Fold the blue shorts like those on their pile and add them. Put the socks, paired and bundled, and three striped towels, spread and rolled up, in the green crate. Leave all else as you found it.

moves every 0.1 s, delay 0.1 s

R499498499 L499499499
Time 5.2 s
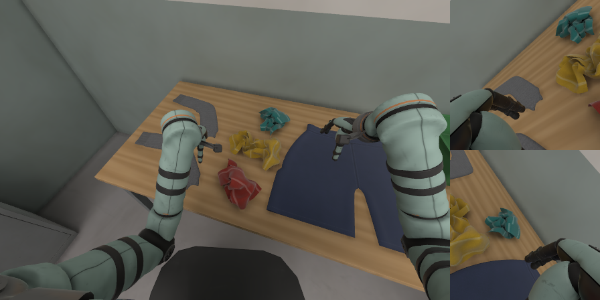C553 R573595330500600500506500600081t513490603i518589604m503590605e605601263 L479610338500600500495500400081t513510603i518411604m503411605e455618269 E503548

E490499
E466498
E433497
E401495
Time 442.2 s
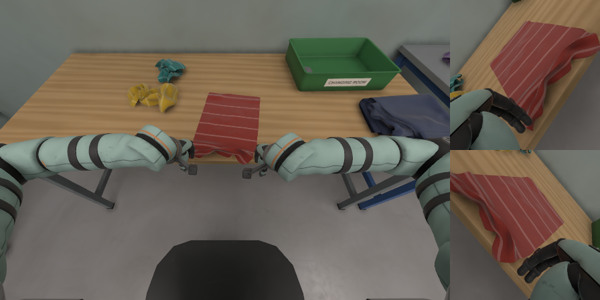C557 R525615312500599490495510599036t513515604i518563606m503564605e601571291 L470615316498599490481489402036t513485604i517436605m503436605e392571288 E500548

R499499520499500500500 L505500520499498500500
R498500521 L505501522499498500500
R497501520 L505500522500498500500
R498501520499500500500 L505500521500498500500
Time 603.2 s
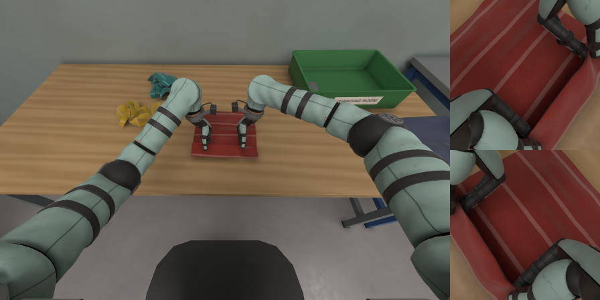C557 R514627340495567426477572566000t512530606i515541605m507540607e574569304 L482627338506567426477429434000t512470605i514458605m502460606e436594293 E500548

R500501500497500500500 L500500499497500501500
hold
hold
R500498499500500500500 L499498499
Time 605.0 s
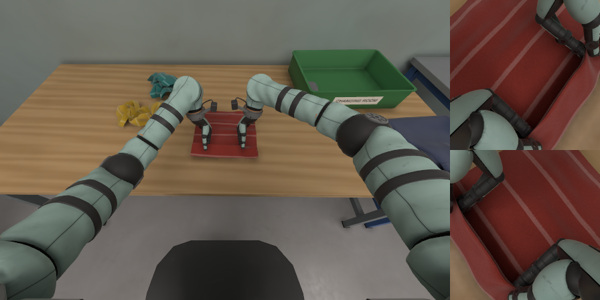C557 R514627340495562421477576561000t512530606i516541605m504540606e570570305 L482628338505562422478424439000t512471605i514458605m502460606e438592294 E500548

R501495496t501490499i502517501m501516500 L498495496t501509499i502483501m501484500
R501495496t500487499i501518499m501517499 L499495496t500511500i502481500m501484500
R501495496t500491500i500509499m500509500 L499495496t500508500i501490499m501492500
R501495496t500497500m500504500 L499495496t500503500
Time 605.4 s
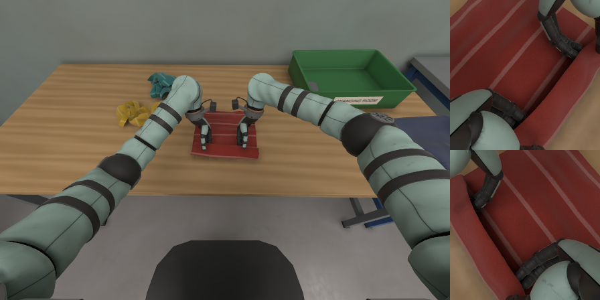C557 R514626339495562421477576561024t513522604i518558605m504557605e572569304 L482626337505562422478424439024t513479605i517441606m503443606e436592294 E500548

R501495496 L499495496i500501500
R501496497i500499500 L498495495i500501500
R501496497 L498495496
L499496497
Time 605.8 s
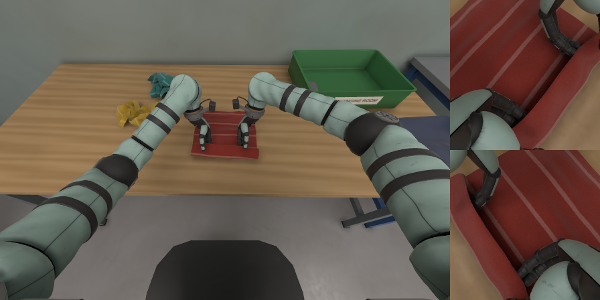C557 R515625338495562421477576561027t513520605i518559605m504559605e573568304 L481625336504562422478424439027t513480604i518441605m504441605e434592294 E500548

hold
R500498498
hold
hold
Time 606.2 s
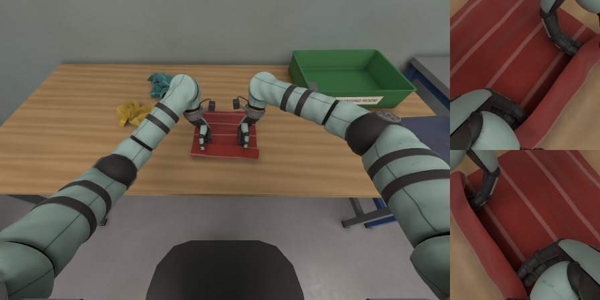C557 R515624337495562421477576561026t513520605i518558605m504559605e574568304 L481624335505562422478424439026t513480604i518442605m504441605e433592294 E500548

hold
hold
hold
hold
hold
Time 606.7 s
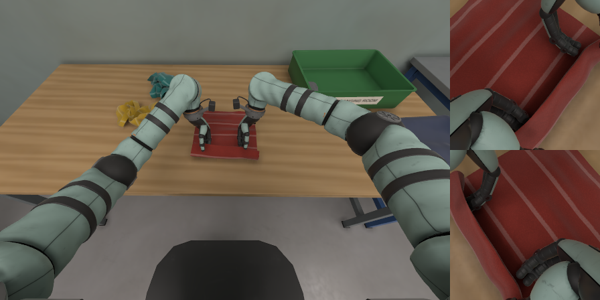C557 R515624337495562421477576561026t513520605i518558605m504559605e574568304 L481624335505562422478424439026t513480604i518442605m504441605e433592294 E500548

hold
R500499505t500496500i500504501m500503500 L500499505t500503500i500496500m500497500
R501499511t500491500i500509501m500509500 L501499511t500509500i500491500m500491500
R501498513503500499500t500488500i500511500m500511500 L501498514503500500500t500512500i500488500m500489500
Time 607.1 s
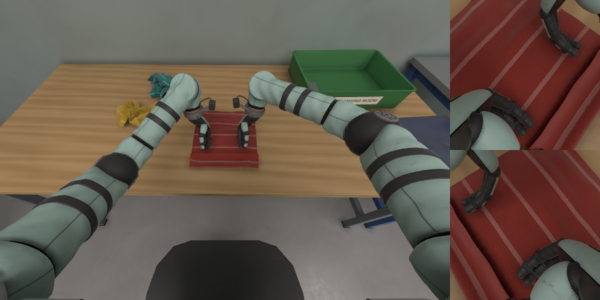C557 R515624339495562421477576561029t513519605i518560605m504560605e573568305 L481625337505562421477424439029t513481604i518440605m504440605e434591295 E500548

R501496511506501499500 L501496514506500500500t500509500
R500493506510503498500 L501492510510500501500
R499491500513504498500i500502500 L500490506514499502500
R499489497515505498500 L500489502516499502500
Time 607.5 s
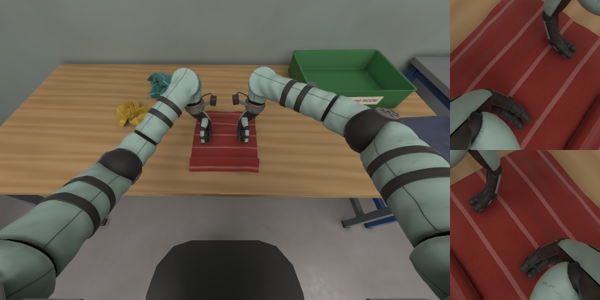C557 R515623343495570429481569569049t513508605i518570605m504570605e572566305 L482623343504570429478431431049t513491604i518429605m504430605e437589296 E500548

R499489497515505498500 L500488500515499501500
R499492497515504498500 L500491499515499501500
R500495496515503498500 L500495498515499501500
R500497494515502498500 L499497495515499501500
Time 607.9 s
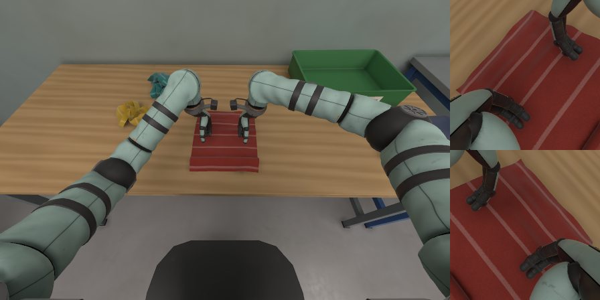C557 R515620343493585448488551585050t513508605i518571605m504570605e581563304 L482620345504585448481449416049t513492604i518429605m504430605e433594293 E500548

R500498491515501498500 L499498491515499501500
R501499488515501498500 L498499488515499500500
R500500486515501499500 L498500486515499500500
R500500485515501499500 L498501485515499500500
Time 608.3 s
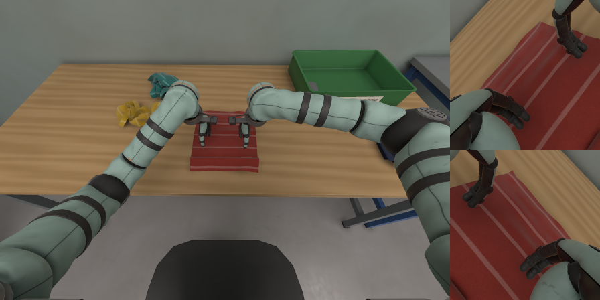C557 R515621340495595469491530595050t513508605i518571605m504570605e587563301 L481620342504595469483470406049t513492604i518429605m504430605e428600286 E500548

R501502485515501499500 L498502485515499500500
R500502487515501498500 L498502487514499500500
R500502488515501498500 L499503488514499500500
R500505490515501499500 L499504490515499500500
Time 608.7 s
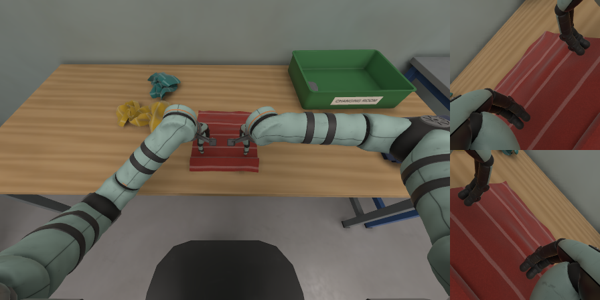C557 R515622336496600492493507599050t513508605i518571605m504570605e591565299 L480622337504600492485493401050t513492604i518429605m504430605e422607277 E500548

R500506492515501499500 L500506492516499500500
R499509493515500499500 L500509494516499500500
R499511494515500499500 L499511495515500500500
R500510495512500499500 L499509496512500500500
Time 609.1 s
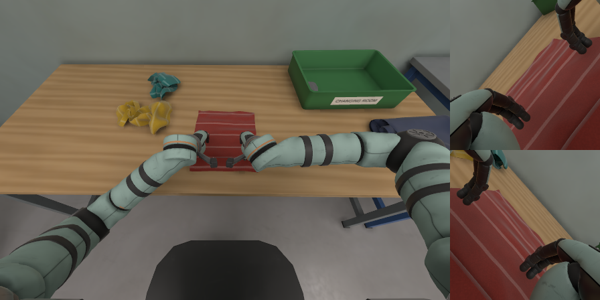C557 R515626333497599515494485599050t513508605i518571605m504570605e591572297 L480625335504599516486516402050t513492604i518429605m504430605e416611269 E500548

R500507497508500499500 L500507497508500500500
L500503498
R500500499501500500500
hold
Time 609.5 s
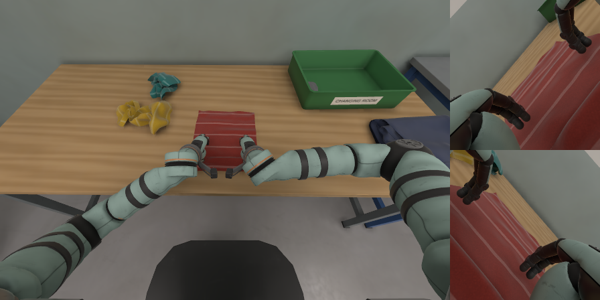C557 R515628333499597525494475597050t513508605i518571605m504570605e591578295 L480628334504597525486526404050t513492604i518429605m504430605e413612265 E500548

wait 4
L501499500
hold
hold
hold
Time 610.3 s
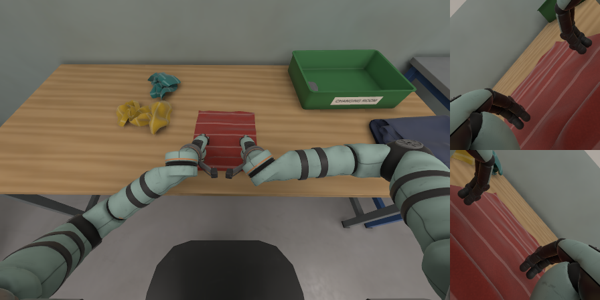C557 R515628333498597525493475597050t513508605i518571605m504570605e591578294 L480628335504597525486526404050t513492604i518429605m504430605e413612265 E500548

R501495498t500502500i500499500 L499495498t500497500i500502500m500501500
R502491497499500500500t500507500i500495500m500498500e502493502 L499491496499500500500t500491499i500505500m500503499
R502489495497500500500t500502500i500499500m500499500e503490503 L500489493497499500500t500496500i500502500m500501500
R502489492496499500500t500508500i500495500m500497500 L500489491496499500500t500501500i500501500m500501500
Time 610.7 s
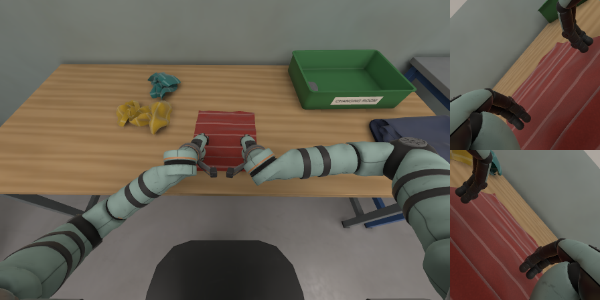C557 R516626332498597524493476597046t513511605i518568605m504570605e592577295 L480626334504597524486524404043t513487604i518432605m504431605e413612265 E500548

R501493489496499500500t500499500i500501500m500499500 L500493488496499501500t500503500
R500497486497500500500i500501500 L500497485497500501500
R500499484497500499500i500501500 L499499483497500500500t500501500
R499499483497500499500 L499500483497500500500
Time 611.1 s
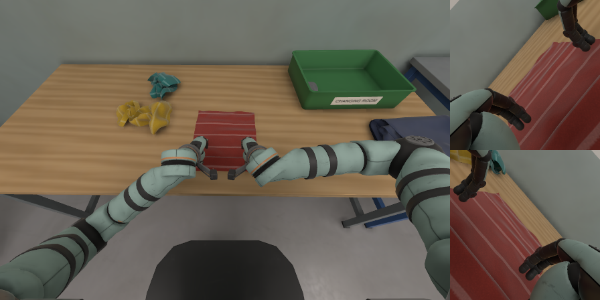C557 R516624327498598519493481598044t513512605i518568605m504568605e593575295 L480624328503598519487519403045t513489604i518432605m504432605e416614263 E500548

R499501484497500500500 L500501485497500501500
R499503485497500500500 L500503486497500501500
R500507490497500500500 L500507490497500501500
R500511495e498503500 L500511494
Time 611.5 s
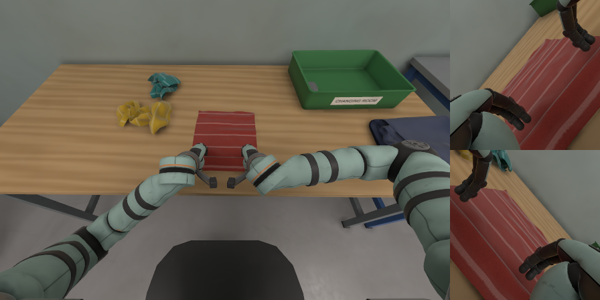C557 R516626321499599514493486599045t513511605i518568605m504568605e593578294 L480626322502599514487515402045t513489604i518432605m504432605e417617259 E500548

R500510497499500499500 L500510498499500500500e495499500
R499507498 L499507499499500500500e495497501
R499503499 L500503499
R500500499
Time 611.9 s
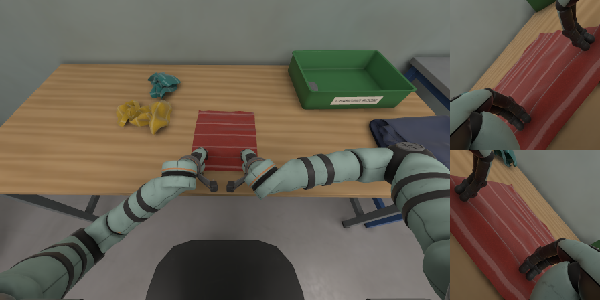C557 R516630320499599513492487599045t513511605i518568605m504568605e592579293 L480630321502599512487513402045t513489604i518432605m504432605e415617258 E500548

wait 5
R500499500
hold
hold
R500499500501500500500t500503500i500497500m500497500 L500499501501500500500t500497500i500503500m500503500
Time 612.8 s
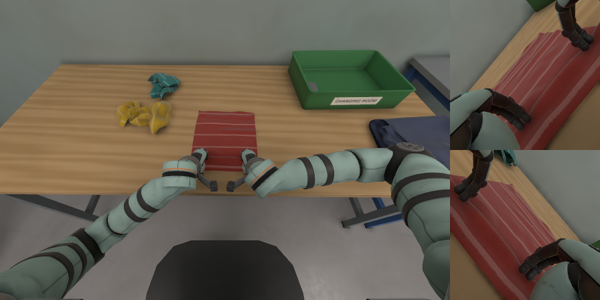C557 R516630320499599513492487599045t513510605i518568605m504568605e592579293 L480630321502599512486512402045t513489604i518432605m504432605e415617258 E500548

R500499501502500501500t500509500i500495500m500492500 L500499502503500500500t500495500i500508500m500508500
R500499502503500501500t500510500i500495500m500490500 L500499502504500499500i500505500m500510500
R500499502503500500500t500505500i500495500m500495500 L499499502503500499500t500495500i500505500m500505500
R500499501503500500500t500504500i500495500m500496500 L499499502503499500500t500496500i500505500m500504500
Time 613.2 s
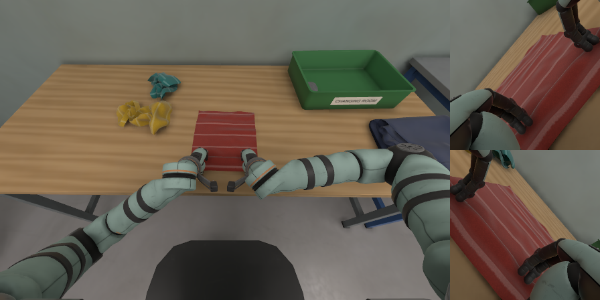C557 R516630321499599516493484598032t513518605i518563605m504560605e592579293 L480630322503599516487516402035t513486604i518438605m504440605e414616258 E500548

R500498501503500500500t500501500i500499500m499500500 L499499502504499500500t500496500
R501498502504500500500t500506499i500497500m500498500 L500499502504500499500t500496500
R501499502504500501500t501512497i500494499m500495499 Lt500496500i500501500
Rt501517495i500489497m500493498 L500499501502500500500i500502500m500502500
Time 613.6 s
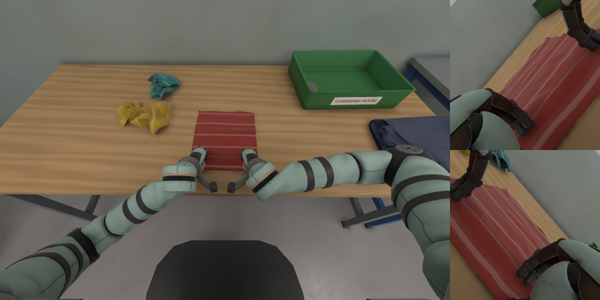C557 R516630322498598520493479598026t513521604i518559605m504559605e592580293 L480630323503598520487521403028t513482604i518442605m504442605e413616258 E500548

Rm500494498 Lt501491499i500506499m500504499
Rt500505499i500496499m500497499 Lt501485496i500511497m500506498
Rt499487503i500507502m500505501 L500499499m500506498
Rt499486504 Lt500494498i500505499m500504499
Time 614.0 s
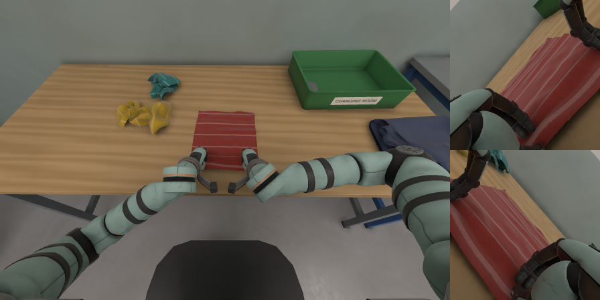C557 R516630322498598521493478597004t514534601i518550603m504552603e593580292 L480630324503598522487522403011t514472603i518450604m504447604e413616258 E500548

Rm500505502 Lt499510503i500491503m500495502
Rm500502501 Lt499513504i500489503
Lt499510503
hold
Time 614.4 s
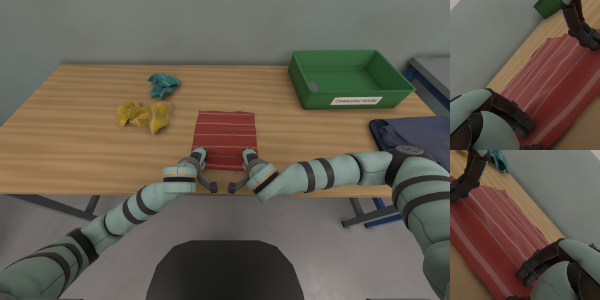C557 R516630322498598521493478597023t513522604i518558605m504558605e593580292 L480630324503598522487522403021t513477604i518444606m504444605e413616258 E500548

Rt500498500 Lt500502500i500499500m500499500
hold
Lt500498500i500503500m500502500
Rt500498501 Lt500495500i500506500m500506500
Rt500498501 Li500506500
Lt500495500i500507500m500506500
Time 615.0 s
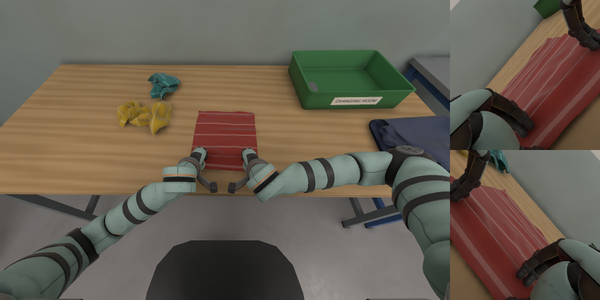C557 R516630322498598521493478597024t513522604i518558605m504558605e593580292 L480630324503598522487522403020t513477605i518444606m504444606e413616258 E500548

Lt500495500i500507500m500506500
Rt500497500 Li500507500m500506500
Lt500495500i500507500m500506500
Lt500495500i500507499m500506500
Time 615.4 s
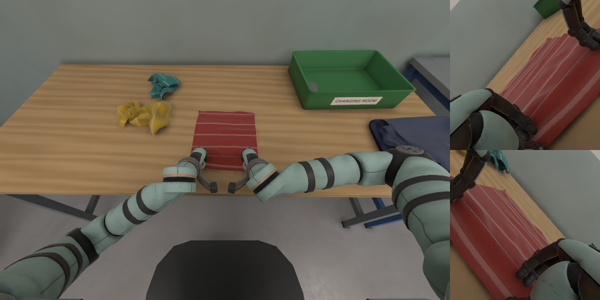C557 R516630322498598521493479597024t513522605i518558605m504558605e593580292 L480630324503598522487522403007t513471605i518452606m504452606e413616258 E500548

Lt500495500i500507498m500506499
Rt500494501i500503500m500503500 Lt500494500i500506498m500507499
R499497498t500488500i500508500m500508500 Lt500493500m500507499
R498494498501499500500t500484500i500509500m500510500 L501498499501500500500t500493499
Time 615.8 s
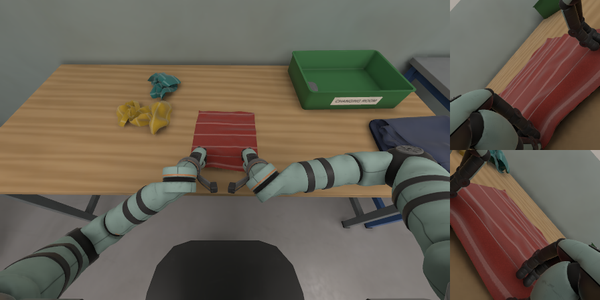C557 R516630322498598521493478597025t513521604i518558605m504558605e593580292 L480630324503598522487522403000t513468605i518459605m504458606e413616258 E500548

R497492497503498500500m500507500 L501497499503500500500t500492498i499501499m500502499
R496490496504498500500t500497500 L501496499504500499500t501485495i498508497m500505497
R495491495505497500500t500503500 L501494499505501499500t502478492i498513494m501507496
R495493495507496500500 L502492499506501500500t503477491i498516493m501508496
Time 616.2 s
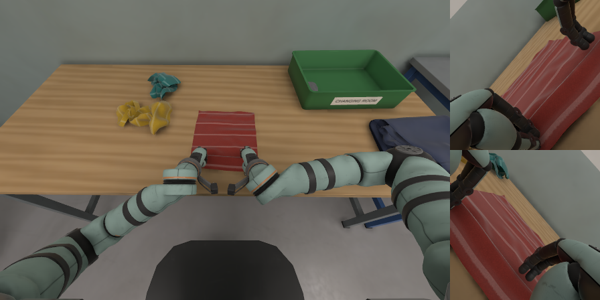C557 R515627321497597525491475596048t513506604i518567605m504567605e592580292 L480629324504597525488525404000t512464605i518458605m503461606e412616257 E500548

R498498496507497501500 L502491500507501499500t503478491
R500503497507499501500 L502490500507502499500
R500504498506500501500 L502491500505503499500t500500499i501500500m498496500
R500504498 L501493500503502499500i500499500
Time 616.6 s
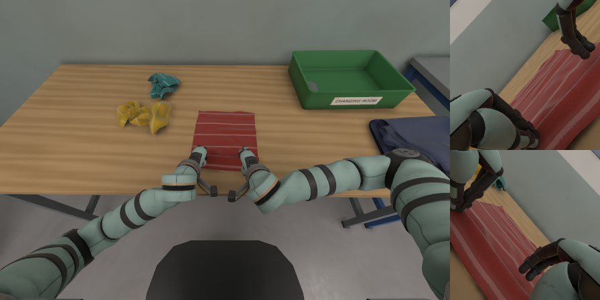C557 R514626321495594533487467593045t513510604i518567605m504567605e593582291 L481627324505594533486534407000t513463605i518459605m505462605e411615257 E500548

R500502499501500500500 Lt500500499m498496500
Lt500498499
Lt500496498i500503499m499500500
Lm500501500
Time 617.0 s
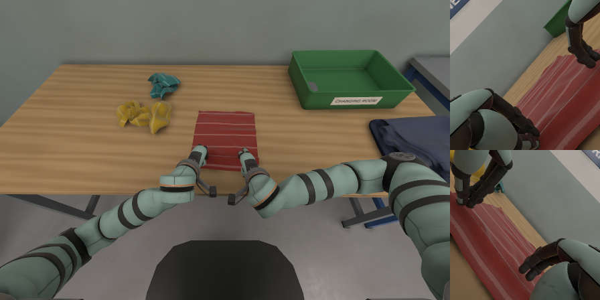C557 R514628320495593537487463592044t513510604i518567605m504567605e592584290 L481625325507593537484537409000t512464604i519457606m503458605e410614257 E500548

hold
Lt500496499i499504499
Rt500499500i500502500m500502500 Li499503499
R502496503499500500500 L499497502499500501500t500502500i500497500m500495500
R503493509497500499500i500502500m500502500e502485507 L498496505497499501500t500516501i501484502m499484501
R504489515494500499500t500499500e503478510 L497495510494498501500t501525500i501475501m500474501
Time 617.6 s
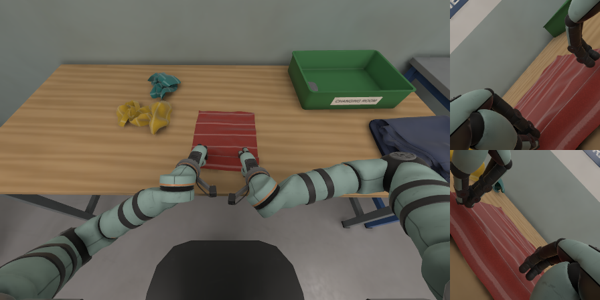C557 R514628321495593536487463592046t513510604i518568605m503569605e593583291 L481624325506593536484537408000t512465605i518458605m503458605e410614258 E500548

R505487519492501499500e504476510 L495495514492498501500t501524500i500478500m501481500
R505489522492501499500e503477509 L496495517492498501500i499483497m501485499
R503491523491501499500e500478509 L497496519492497501500i499491498
R502493524491501499500e498481509 L499496521491498501500
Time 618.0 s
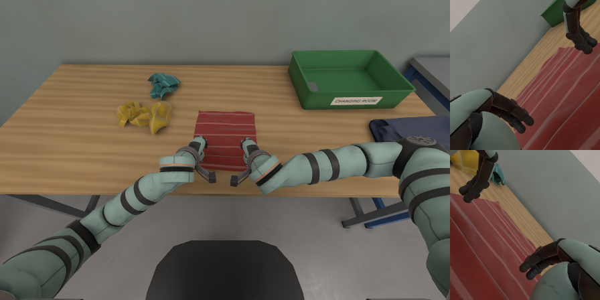C557 R516624329497596526487474596048t513509604i518569605m503569605e594573295 L479623331504597526486526404041t513489605i519435606m503435606e413613263 E500548

R501496524492500499500e496484508 L500497521491499502500t500501500
R500498524492500499500 L500498523492500502500
R499497524492500499500 L500497524493500501500
R499497524492500499500 L500497524493500500500e507486523
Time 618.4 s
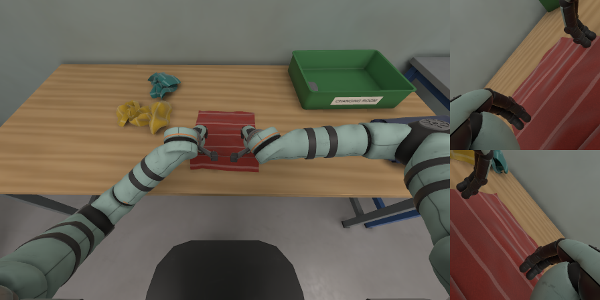C557 R517623340499599513488487598048t513509604i518569605m503569605e592566298 L479623340501599512488512402048t512491605i518431605m503430605e419610272 E500548

R500497523493500499500 L500497523493500500500
R500497518495500500500 L499497519495500501500
R500498511497500500500 L500498513497500501500
R500498505 L500498506498500500500
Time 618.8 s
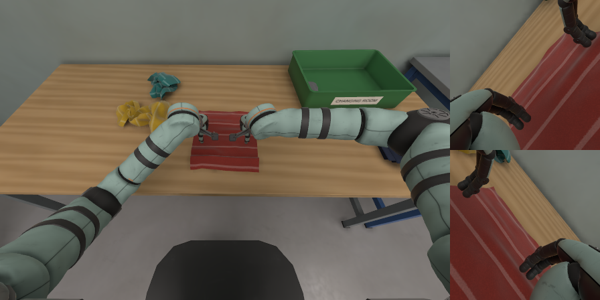C557 R517622349500600502488498599048t513509604i518569605m503569605e589562301 L479622350500600502488502401048t512491605i518430605m503430605e423605280 E500548

R500498501500500500500
hold
hold
hold
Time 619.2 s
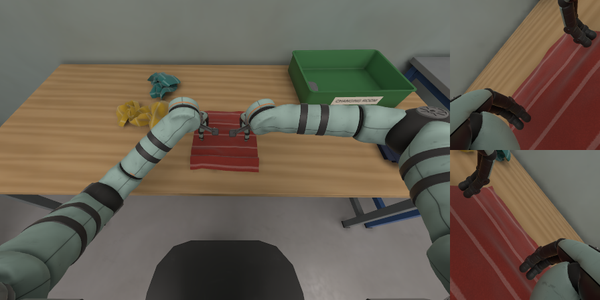C557 R516622351500600501488499599048t513509604i518569605m503569605e588562301 L479622352500600500488500401048t512491605i518430605m503430605e424604282 E500548

B491500500
B476501500
B464502501
B459502501
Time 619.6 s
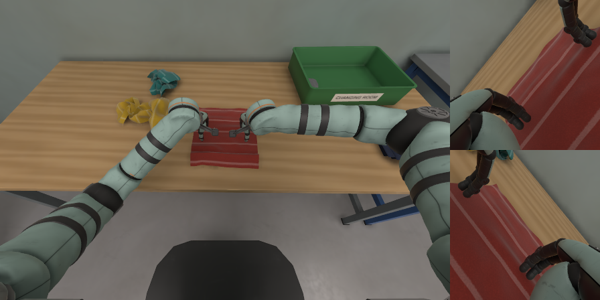C557 R516623349500600500488500599048t513509604i518569605m503569605e588562300 L479623350500600499488499401048t512491605i518430605m503430605e423603281 E500548

B463501500
B476501500
hold
hold
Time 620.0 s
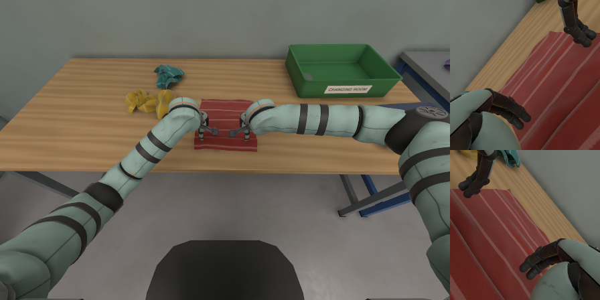C556 R516622353500600502488498599048t513509604i518569605m503569605e588563305 L479621354500600501488501401048t512491605i518430605m503430605e424604286 E500548

hold
hold
hold
hold
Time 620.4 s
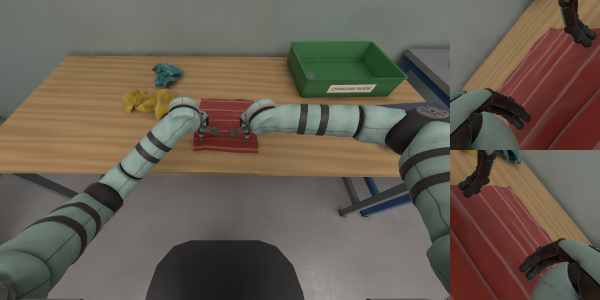C557 R516623350500600500488500599048t513509604i518569605m503569605e588562300 L479622351500600500488500401048t512491605i518430605m503430605e424603281 E500548

hold
hold
hold
hold
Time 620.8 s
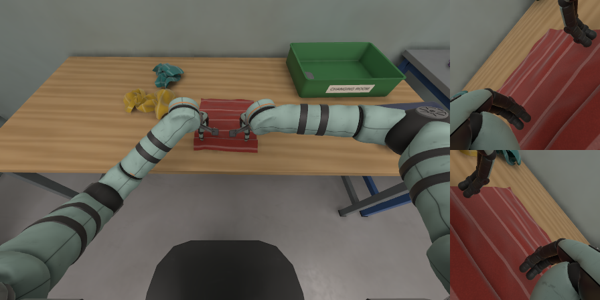C557 R516622351500600501488499599048t513509604i518569605m503569605e588562301 L479622352500600500488500401048t512491605i518430605m503430605e424604282 E500548

R500500498500500500500 L500500499
R501504498 L501504500499500500500
R501507500499500500500 L501508501
R501509501498500500500 L501509502499500500500
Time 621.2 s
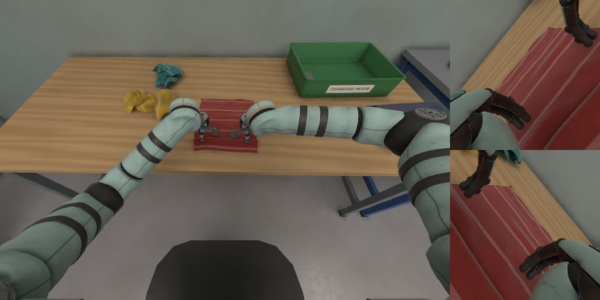C557 R517624351500600500488500599048t513509604i518569605m503569605e588563301 L479624353500600499488499401048t512491605i518430605m503430605e424604282 E500548

R501510500498500500500 L501510503499500500500
R501510499 L502510502499500500500
R501507499499500499500 L502507501499500500500
R501504499499500499500 L501504501
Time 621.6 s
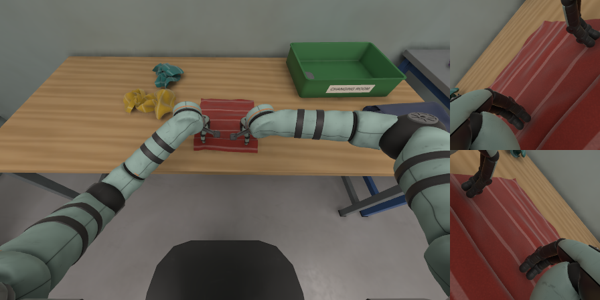C557 R517629351500600498488502599048t513509604i518569605m503569605e587565300 L480629354500600497488497401048t512491605i518430605m503430605e425604282 E500548

L500501500
hold
R500499500
hold
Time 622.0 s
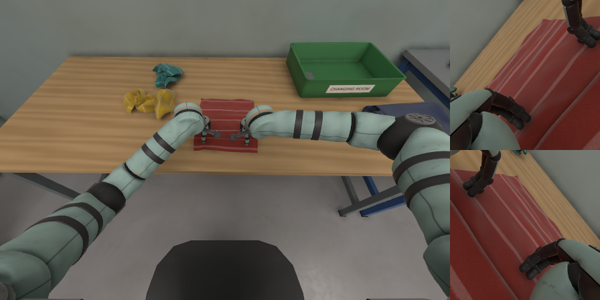C557 R517630351501600497488503599048t513509604i518569605m503569605e587566301 L480630354500600497488497401048t512491605i518430605m503430605e425604282 E500548

hold
L500499499
hold
R500499498
hold
R500499499
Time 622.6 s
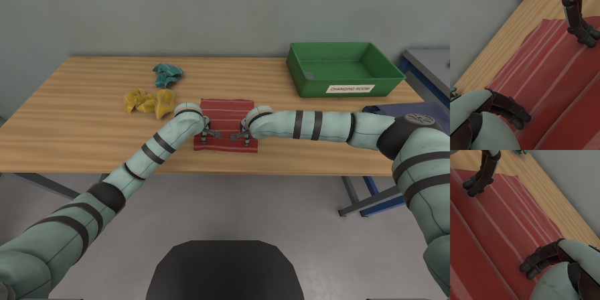C557 R517630351501600497488503599048t513509604i518569605m503569605e587566301 L480630354500600497488497401048t512491605i518430605m503430605e425604282 E500548

hold
R500499499 L500499499
hold
R500499499
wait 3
R500499497 L500499497
R500499495 L500499495
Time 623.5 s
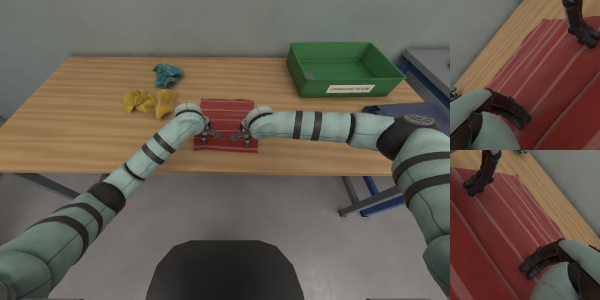C557 R518631351501600497488503599048t513509604i518569605m503569605e587566301 L480630354500600497488497401048t512491605i518430605m503430605e425604282 E500548

R500499492 L499498491
R500499489 L499498487
R499499485 L500499484
R500499482 L500499481
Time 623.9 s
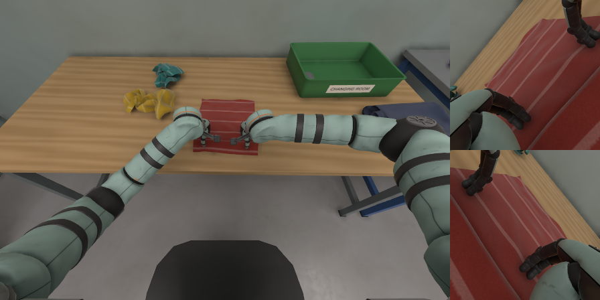C557 R518631348501600497488503599048t513509604i518569605m503570605e588567300 L480631350500600497488497401048t512491605i518430605m503430605e424606280 E500548

R500499481 L500499479
R500499480 L500500478
R500499480 L500501477
R500499480 L500501477499500500500
